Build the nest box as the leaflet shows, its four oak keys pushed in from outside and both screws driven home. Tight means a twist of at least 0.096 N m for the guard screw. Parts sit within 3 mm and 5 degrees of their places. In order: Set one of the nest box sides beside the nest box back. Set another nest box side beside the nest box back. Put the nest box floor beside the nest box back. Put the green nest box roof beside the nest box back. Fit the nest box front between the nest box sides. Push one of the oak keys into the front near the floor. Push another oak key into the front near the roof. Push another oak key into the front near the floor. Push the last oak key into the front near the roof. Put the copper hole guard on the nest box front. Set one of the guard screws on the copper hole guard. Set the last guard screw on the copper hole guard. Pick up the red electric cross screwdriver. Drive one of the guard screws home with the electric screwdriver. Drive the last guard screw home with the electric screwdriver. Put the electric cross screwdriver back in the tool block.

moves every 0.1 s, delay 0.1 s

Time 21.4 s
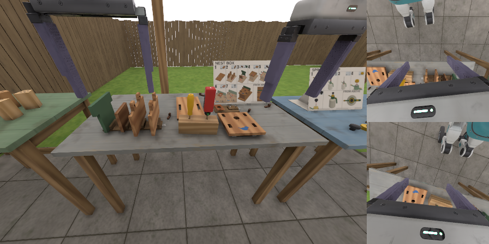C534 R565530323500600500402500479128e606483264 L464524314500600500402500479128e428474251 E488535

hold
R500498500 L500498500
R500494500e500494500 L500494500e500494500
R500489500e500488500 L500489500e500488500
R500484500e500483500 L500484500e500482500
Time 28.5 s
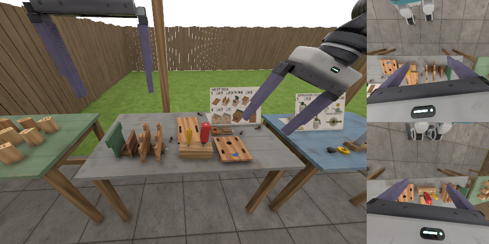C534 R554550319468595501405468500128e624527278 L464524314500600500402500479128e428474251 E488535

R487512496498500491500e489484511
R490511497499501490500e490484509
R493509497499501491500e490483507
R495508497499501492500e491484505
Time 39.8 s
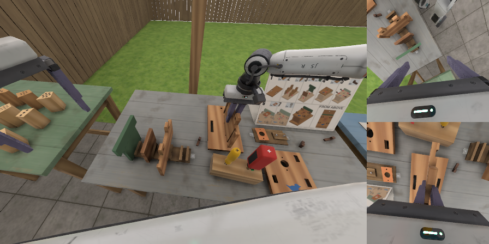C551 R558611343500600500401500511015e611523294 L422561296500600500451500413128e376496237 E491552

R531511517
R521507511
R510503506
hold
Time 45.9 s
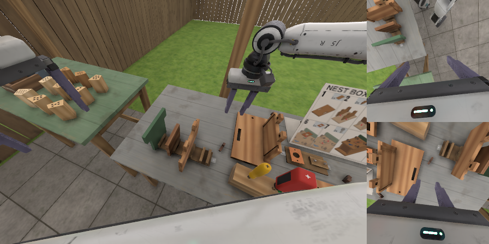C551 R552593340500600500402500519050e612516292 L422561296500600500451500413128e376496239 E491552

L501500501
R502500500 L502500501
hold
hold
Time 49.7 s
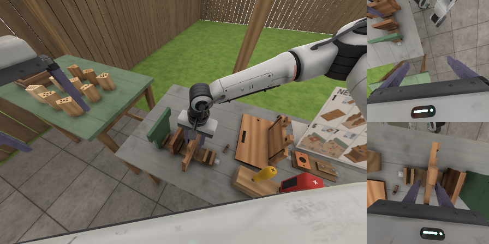C551 R511621316500600500408500540041e579522312 L422561296500600500451500413128e376496237 E491552

R500500500500500500470
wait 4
R500500500
hold
hold
R500490500
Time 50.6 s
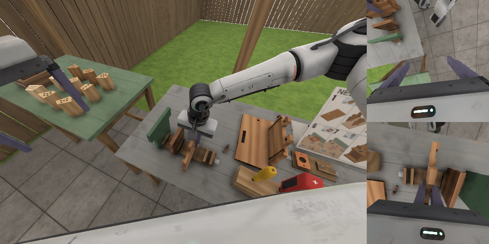C551 R510621316500600500408500540015e579522312 L422561296500600500451500413128e376496237 E491552

R500478500
R500467500500501500500
R502464500499502500500
R507476502499508500500
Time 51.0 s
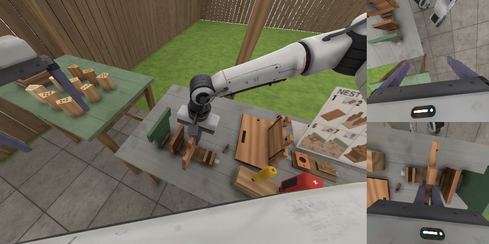C551 R511613316500600500408500540015e581518310 L422561296500600500451500413128e376496237 E491552

R512491504500515500500e511491494
R514499504500519500500
R514500504500519500500
R514500504500519499500
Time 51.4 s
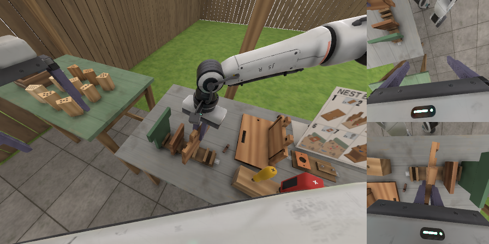C551 R515606317500600499418500557015e586514308 L422561296500600500451500413128e376496237 E491552

R514500504500519499500
R514500504500519500500
R514499504500519500500
R515499505500519500500
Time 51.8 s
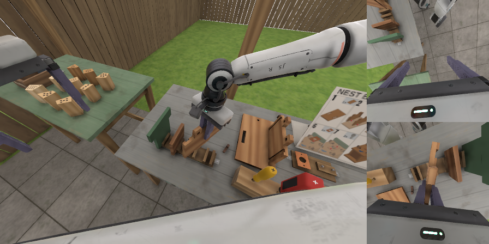C551 R522607319500600499441500581015e592514305 L422561296500600500451500413128e376496237 E491552

R514500505500519500500
R514500504500519500500
R514499504500519500500
R514500504500518500500e511497493
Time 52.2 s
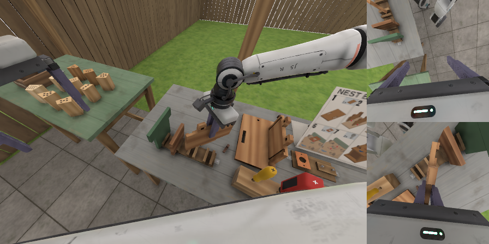C551 R527607321499600499463500593015e597514303 L422561296500600500451500413128e376496237 E491552

R514501504500518499500
R514502504500519499500
R514502505500519500500
R515502505500519500500
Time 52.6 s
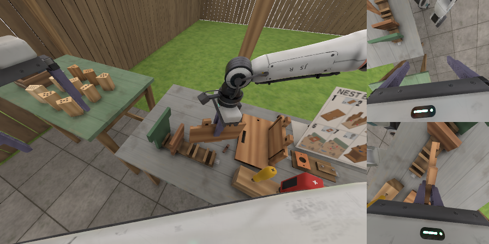C551 R534608323500600499495501600015e602515300 L422561296500600500451500413128e376496237 E491552

R515502504501519500500
R514502504501519500500
R513502504500519500500
R514502504499519500500e507499494
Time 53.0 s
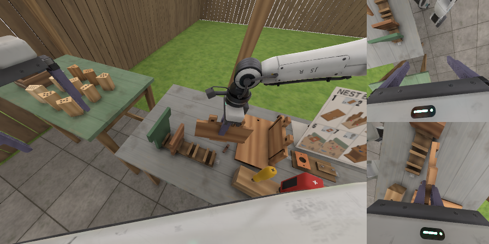C551 R541609325499600500524500597015e607516297 L422561296500600500451500413128e376496237 E491552

R514502504500518499500
R514502504500519499500
R515502504500519500500
R514502505500519500500e513511492
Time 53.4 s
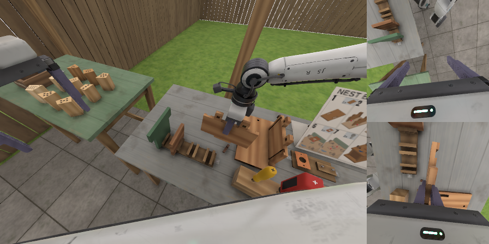C551 R546610327500600500548500588015e609516295 L422561296500600500451500413128e376496237 E491552

R514502505500519500500
R515503504500519500500
R514502504500518500500
R514502504500518500500
